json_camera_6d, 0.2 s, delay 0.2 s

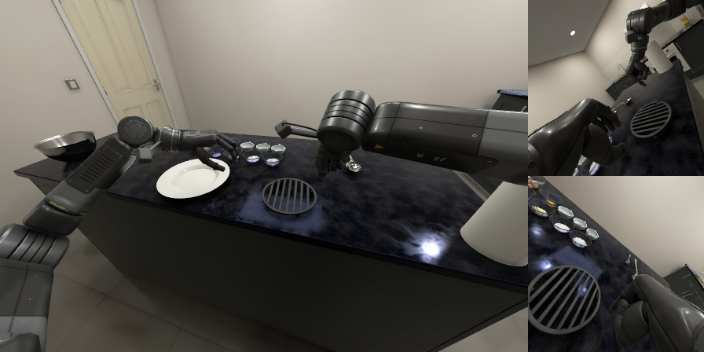R 154 5 475, 6 79 61, 29 -60 74, 0, tips 21 45 81, 17 48 125, 6 43 75, -10 40 66, -22 39 60. L -107 -38 513, 53 59 61, -80 58 13, 29, tips 15 -24 124, 21 -69 126, 4 -69 125, -12 -70 122, -28 -72 109. Camera 1296, -4 -82 -57
{"right": {"position": [0.154, 0.005, 0.475], "rotation": [-0.954, -0.135, 0.269, 0.295, -0.601, 0.743], "gripper": 0.000, "thumb": [0.021, 0.045, 0.081], "index": [0.017, 0.048, 0.125], "middle": [0.006, 0.043, 0.075], "ring": [-0.010, 0.040, 0.066], "little": [-0.022, 0.039, 0.060]}, "left": {"position": [-0.107, -0.038, 0.513], "rotation": [0.277, 0.555, -0.784, -0.801, 0.584, 0.131], "gripper": 0.029, "thumb": [0.015, -0.024, 0.124], "index": [0.021, -0.069, 0.126], "middle": [0.004, -0.069, 0.125], "ring": [-0.012, -0.070, 0.122], "little": [-0.028, -0.072, 0.109]}}

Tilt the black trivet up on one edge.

{"right": {"position": [0.152, 0.040, 0.508], "rotation": [-0.954, -0.133, 0.270, 0.294, -0.614, 0.732], "gripper": 0.000, "thumb": [0.022, 0.045, 0.081], "index": [0.017, 0.048, 0.125], "middle": [0.006, 0.043, 0.075], "ring": [-0.010, 0.040, 0.067], "little": [-0.022, 0.039, 0.059]}, "left": {"position": [-0.060, -0.019, 0.530], "rotation": [0.049, 0.655, -0.754, -0.764, 0.511, 0.394], "gripper": 0.030, "thumb": [0.015, -0.025, 0.124], "index": [0.021, -0.069, 0.126], "middle": [0.004, -0.069, 0.125], "ring": [-0.012, -0.070, 0.122], "little": [-0.027, -0.072, 0.109]}}
